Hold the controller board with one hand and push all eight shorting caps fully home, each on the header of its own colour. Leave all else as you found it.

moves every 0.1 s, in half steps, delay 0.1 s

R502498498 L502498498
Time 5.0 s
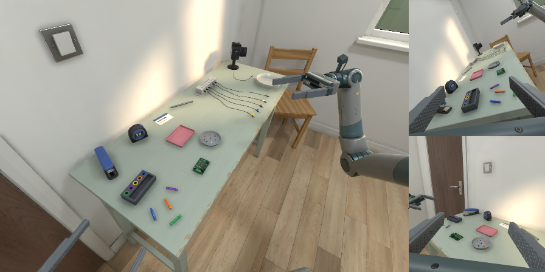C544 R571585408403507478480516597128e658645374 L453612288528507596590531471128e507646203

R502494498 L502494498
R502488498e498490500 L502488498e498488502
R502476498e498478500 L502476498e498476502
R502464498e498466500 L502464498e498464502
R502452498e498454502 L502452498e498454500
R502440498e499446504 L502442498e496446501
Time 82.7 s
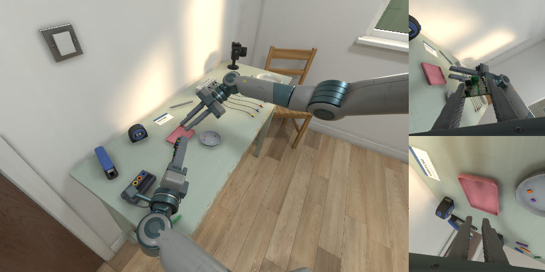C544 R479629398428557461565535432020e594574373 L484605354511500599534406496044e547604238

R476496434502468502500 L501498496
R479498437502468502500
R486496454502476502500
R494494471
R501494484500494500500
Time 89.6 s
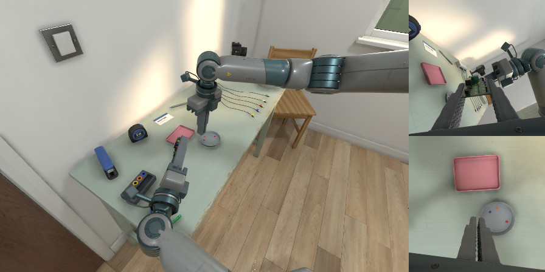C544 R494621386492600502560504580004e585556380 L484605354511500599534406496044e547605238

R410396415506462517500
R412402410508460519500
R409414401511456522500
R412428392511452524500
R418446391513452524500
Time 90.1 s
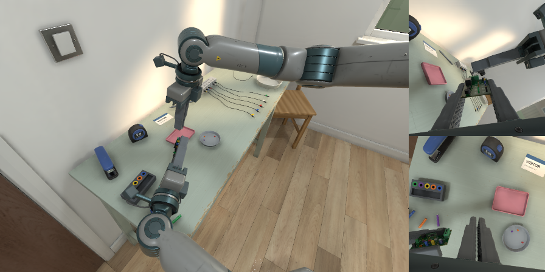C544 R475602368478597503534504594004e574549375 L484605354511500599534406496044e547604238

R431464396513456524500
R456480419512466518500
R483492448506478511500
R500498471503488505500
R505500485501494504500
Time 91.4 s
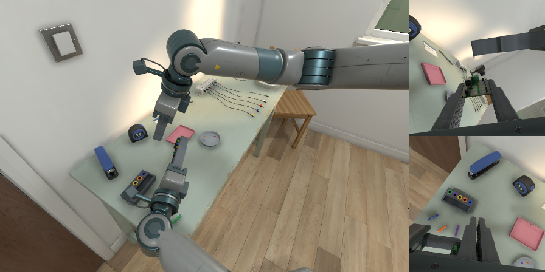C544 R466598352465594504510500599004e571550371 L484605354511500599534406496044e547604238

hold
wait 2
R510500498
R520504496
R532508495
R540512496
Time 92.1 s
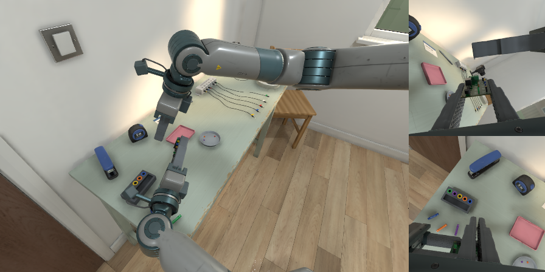C544 R468598352465594504510499600004e573551372 L484605354511500599534406496044e547604238

R540512496
R536510494
R526506497e513516503
R516504497
R509502496
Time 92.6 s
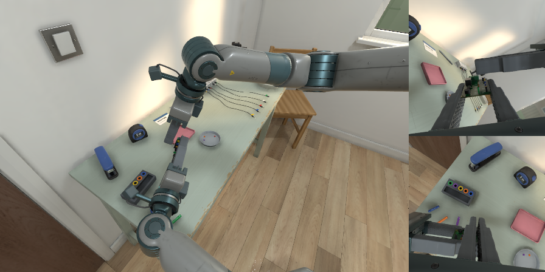C544 R475601351465594504510500599004e578554375 L484605354511500599534406496044e547604238

hold
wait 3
R502498500
R504498499
hold
R506498499
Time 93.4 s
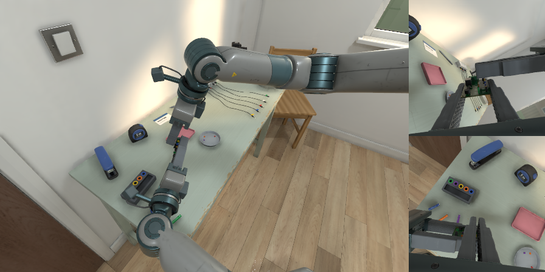C544 R475601351465594504510500599004e578555375 L484605354511500599534406496044e547604238

R506500499
R506500499
R505500497
R507500496
R507500496
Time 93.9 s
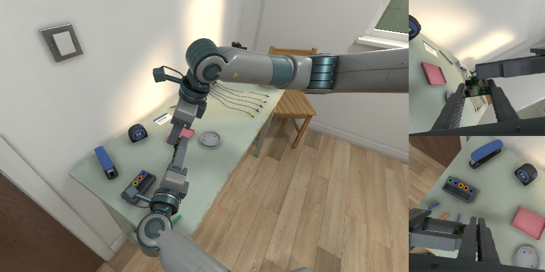C544 R476601351465594504510500599004e579555375 L484605354511500599534406496044e547604238

R508500498
hold
hold
hold
hold
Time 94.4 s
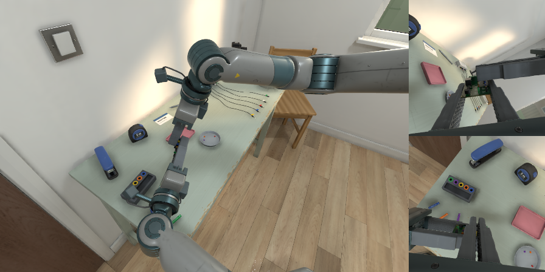C544 R477601351465593504510500599004e579555376 L484605354511500599534406496044e547604238

R502498498500500500510
R502498498500500500508
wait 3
R498496498
R493496497502500498500
R489498498499500486500
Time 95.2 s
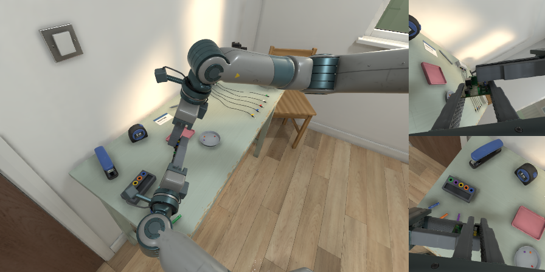C544 R477601351465593504510500600012e579555375 L484605354511500599534406496044e547604238

R487500499498500472500
R492500500498500462500
R497500497498500462500
R501498496498500472500
R503496497
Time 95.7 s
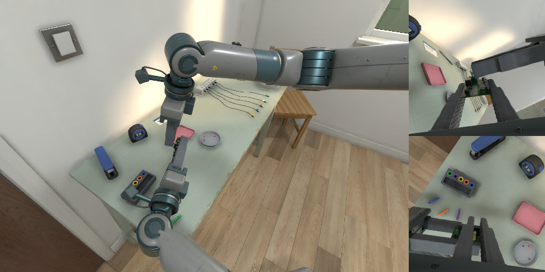C544 R474602352485599502510500600012e566547368 L484605354511500599534406496044e547604238

hold
R504496501502500500488
hold
hold
hold
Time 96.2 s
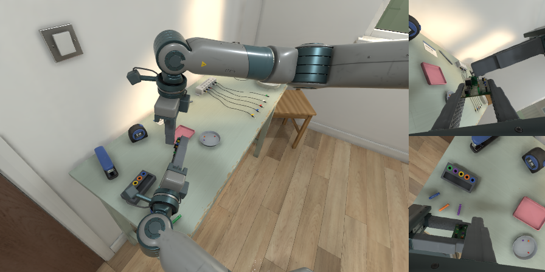C544 R475602352489599502510499600000e565546367 L484605354511500599534406496044e547605238

R502498498
R505500497
R512502498
R514502497
R514502499
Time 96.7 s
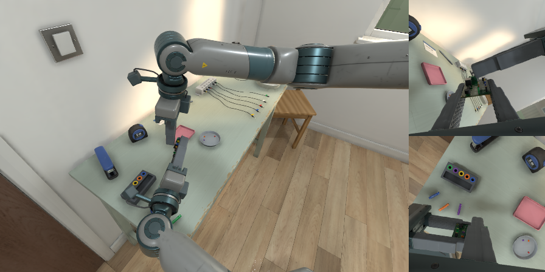C544 R476602351489599502510499600000e566547368 L484605354511500599534406496044e547605238

R514502497
R514504497
R512502498
hold
hold
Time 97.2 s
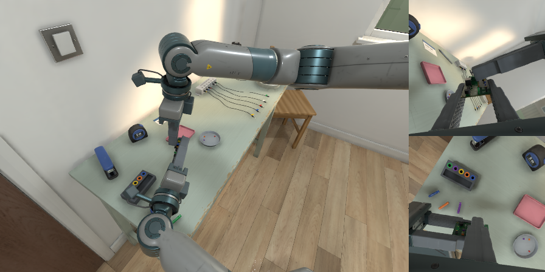C544 R477603351488599502510499600000e568548369 L485605354512500599534406496044e547605238

hold
R486492501
R465484509
R456476544498492509500
R463478584496484519521
R490498619494476530500
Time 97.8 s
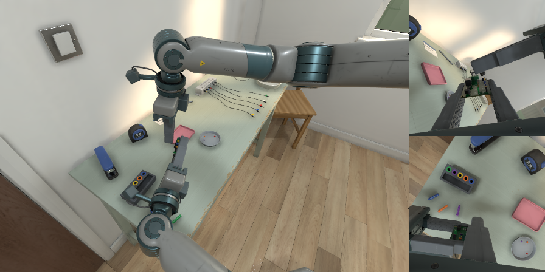C544 R472601355486599501508500600000e566544368 L484605353511500599534406496044e547604238

R520520633493472534500
R549550627495474534500
R566570611496478531500
R579586594500482527500
R585594582499484525500e628570544
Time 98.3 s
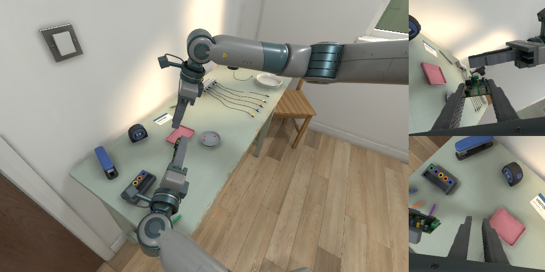C544 R479609380466594494490503599021e590554384 L484605354511500599534406496044e547605238

R589600573501484522500
R587602565500486520500
R577594553499488516500
R562582540501492512500
R538568525
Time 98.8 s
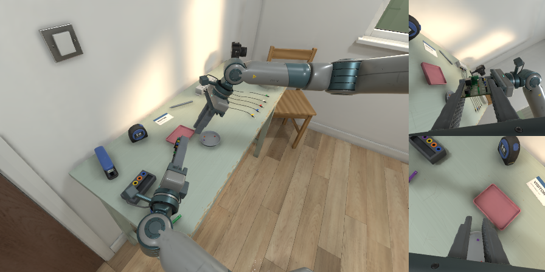C544 R496629394453588489479501598021e613565389 L484605354511500599534406496044e547605238

R519554510501498504500
R507536503
R503520497
R503508497
hold
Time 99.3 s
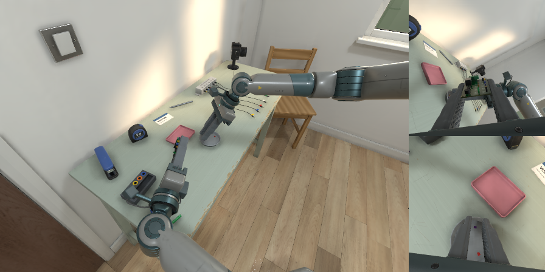C544 R499639397451587489478500597021e615568388 L484605354511500599534406496044e547605238

hold
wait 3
R497496497
hold
hold
hold
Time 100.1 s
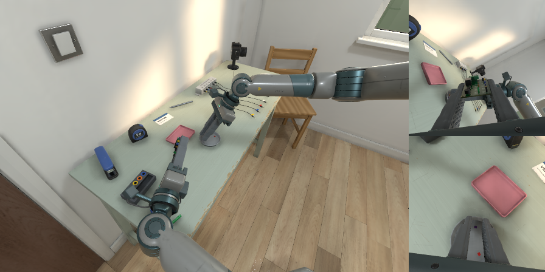C544 R499639397451587489478500597021e615568388 L484605354511500599534406496044e547605238

hold
R501498494500500500489
R499500494500498500500
R499504494
R499508496
R501510496
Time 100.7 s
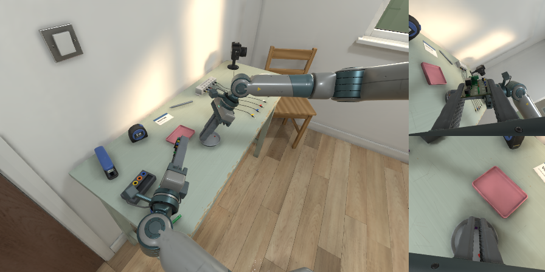C544 R499640396451587488477500597010e614568387 L484605354511500599534406496044e547605238

R502512498
R502508498
R502504498
hold
R502500498500500500490
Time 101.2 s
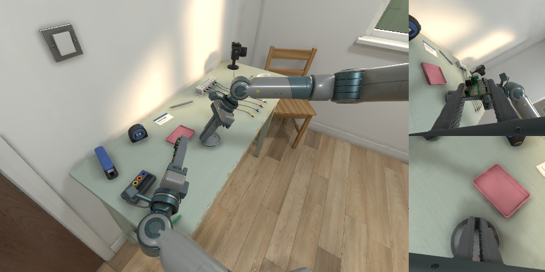C544 R499642396452587488477500597010e614569387 L484605354511500599534406496044e547605238

hold
hold
hold
R502496498500502500500
R506488499502508500500
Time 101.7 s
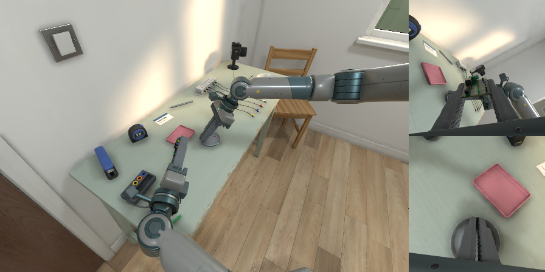C544 R499642396451587488477500597005e614569387 L484605354511500599534406496044e547605238

R511478502502518500500
R522480508500534500500
R531490510500546500500
R526504507500538502500
R515512503500524502500
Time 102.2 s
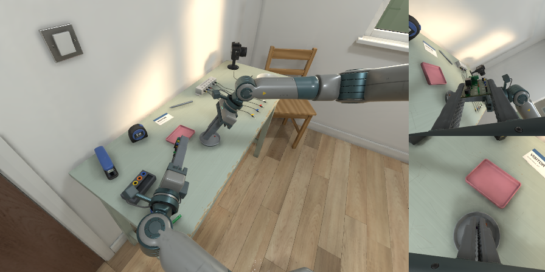C544 R503640398450587500499500600005e621570388 L484605354511500599534406496044e547605238

R504512499
R502508498500502500510
hold
R502498498
hold
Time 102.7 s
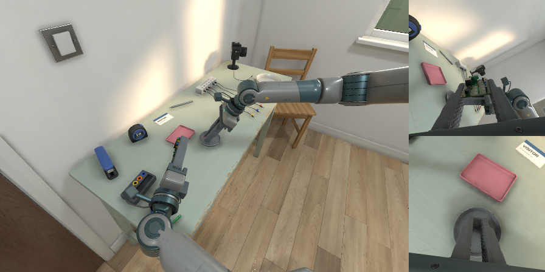C544 R504642398450587501503500600015e621571387 L484605354511500599534406496044e547605238

hold
R501488496503494497500
R501482496509484494500
R503480493521458485500
R503488493531434475504
R504494491536414468500
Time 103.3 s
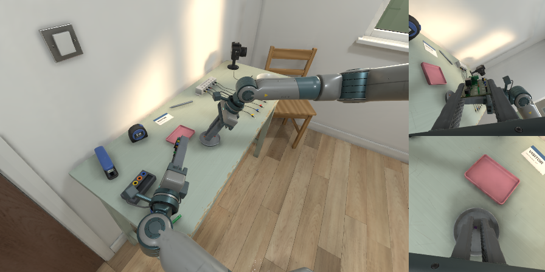C544 R504640397456590501483491598019e618568389 L484605354511500599534406496044e547605238

R506496491538406465500
R506496491534402466500
R508496490530400467500
R506496491524398466500
R507498492519398465503
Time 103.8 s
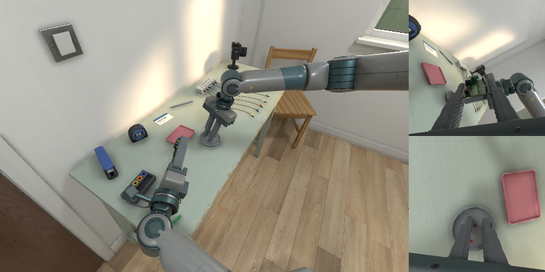C544 R505640396479598500422483560019e603559389 L484605354511500599534406496044e547605238

R507498492513400467500
R507498492509406467500
R507498492505430476500
R505496495503458485500
hold
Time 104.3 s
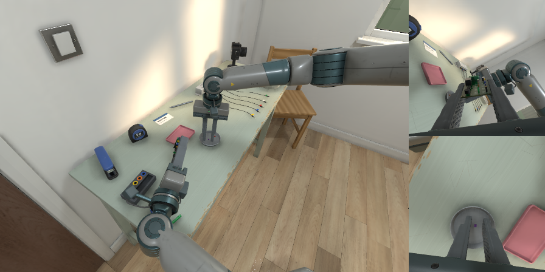C544 R506640395499600499400499505022e589553384 L484605354511500599534406496044e547605238

R502496498
R502498498
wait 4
R503498497
hold
hold
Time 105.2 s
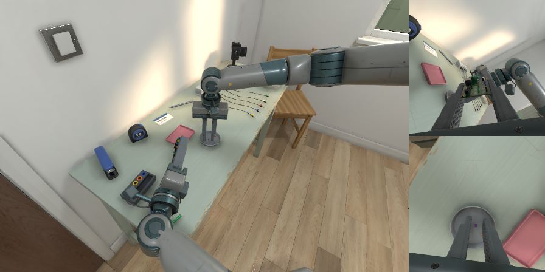C544 R506640395500600500400500503022e588553384 L484605354511500599534406496044e547605238

hold
R502498498502498500488
R503500495
R503504495500496502500
R503510495500498502500
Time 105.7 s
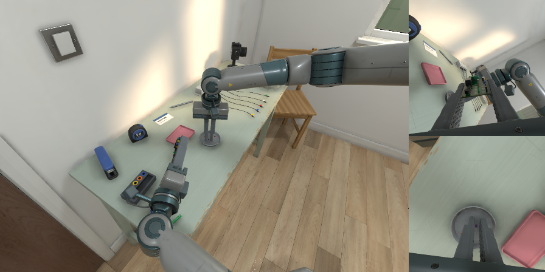C544 R506641395500600500400500502010e588553384 L484605354511500599534406496044e547605238

R502512498
R500512498500500500500
R500508498
R501506496
hold
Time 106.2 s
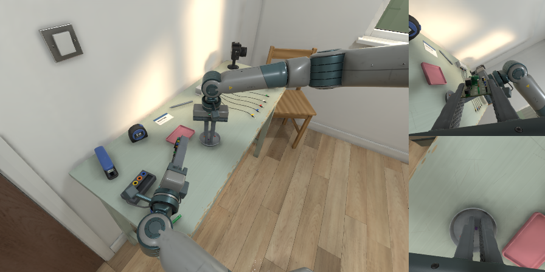C544 R506644395500600500400500501010e588554383 L484605354511500599534406496044e547605238

hold
hold
R502498498500500500490
hold
hold
hold
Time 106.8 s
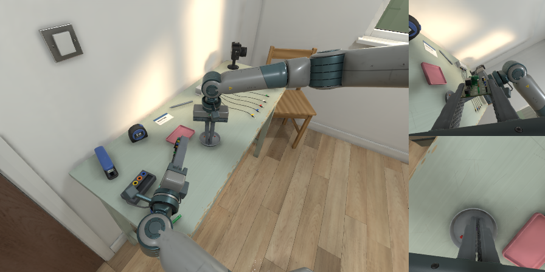C544 R506644395500600500400500501004e588554383 L484605354511500599534406496044e547605238

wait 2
R502474498
R496448493500504500500
R475416477501520504500
R454400455500542508500e482472500
R431388435499560513500e467474489
R418384421497572515500
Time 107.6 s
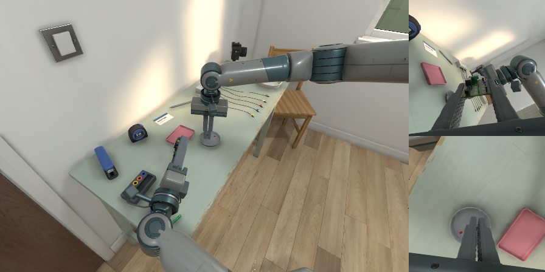C544 R501631391497600500401497515004e587549385 L484605354511500599534406496044e547605238

R412384412495580517500
R411388406492586520500
R412396402488592521500
R413408398487596523500
R418422393482600522500
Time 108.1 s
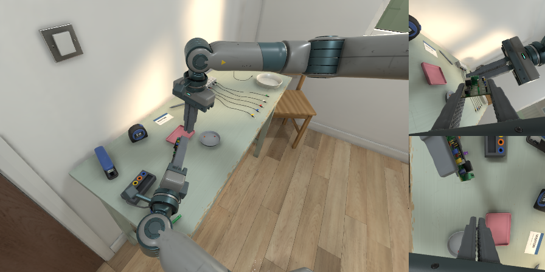C544 R483608373484599501428488568004e577545379 L484605354511500599534406496044e547605238

R421438390481600525500
R427454389477600525500e453526441
R436468393474596524500
R460482417477574519500
R484492444484550514500
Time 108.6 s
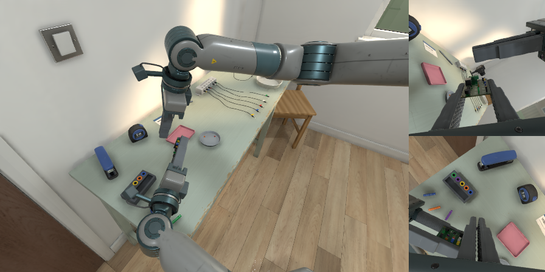C544 R467598352470595503492494599004e568549369 L484605354511500599534406496044e547605238

R500500469491528508500
R505500483495516505500
hold
hold
hold
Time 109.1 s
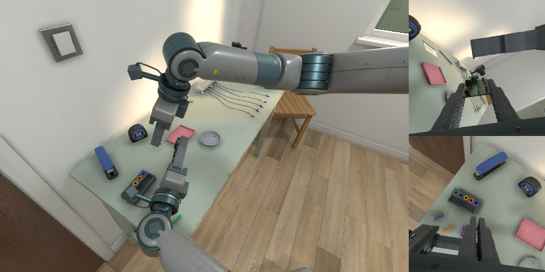C544 R466598346465594504510500599004e569552368 L484605354511500599534406496044e547605238

R503498497
hold
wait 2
R510500498
R520504498
R532510497
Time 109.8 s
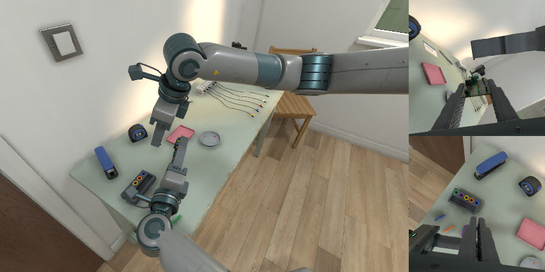C544 R466598346465594504510500599004e570552368 L484605354511500599534406496044e547605238

R538512496
R538512496
R534510495
R526506497
R518504498
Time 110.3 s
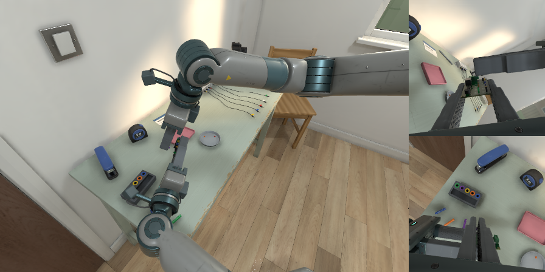C544 R473600345465594504510500599004e575556372 L484605354511500599534406496044e547605238

hold
R505500497
hold
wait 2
R503498497
R504498499
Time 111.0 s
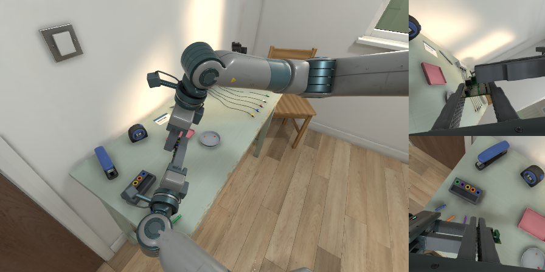C544 R475601345465594504510500599004e576556372 L484605354511500599534406496044e547605238

R506498499
R506498499
R506500499
R506500499
R506500499
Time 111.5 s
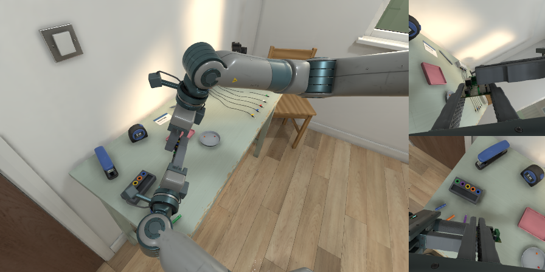C544 R475601345465594504510500600004e576557372 L484605354511500599534406496044e547605238

R508500498
R508500498
R508500498
hold
hold
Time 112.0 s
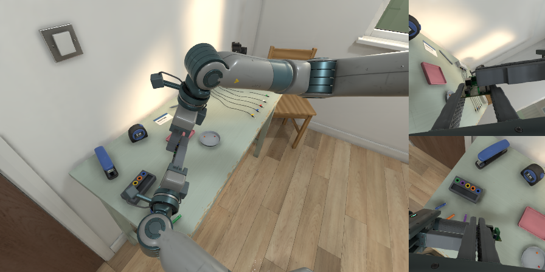C544 R476602345465594504510500599004e577557373 L484605354511500599534406496044e547605238

hold
hold
R502498498500500500510
R502498498500500500508
hold
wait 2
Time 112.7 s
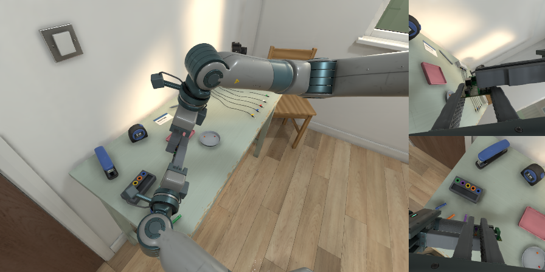C544 R476602345465594504510500600012e577557373 L484605354511500599534406496044e547605238

R498496498
R494494499502500498500
R490496500499500486500
R487500499499500474500
R491502498498500464500
R497500497498500462500
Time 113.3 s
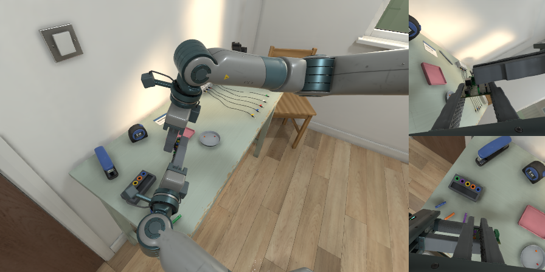C544 R474602346476597503510500600012e570552369 L484605354511500599534406496044e547605238

R501498496498500472500
hold
hold
R504498499500500498488
hold
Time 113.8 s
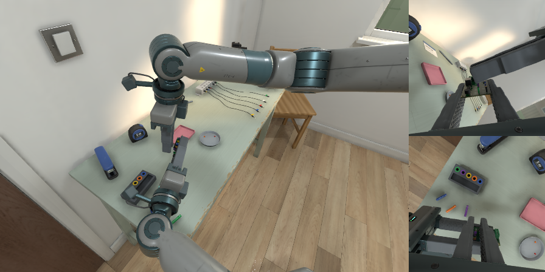C544 R474602345489599501510500600000e564548364 L484605354511500599534406496044e547605238

hold
R506498499
R512500498
R516502499
R516504499
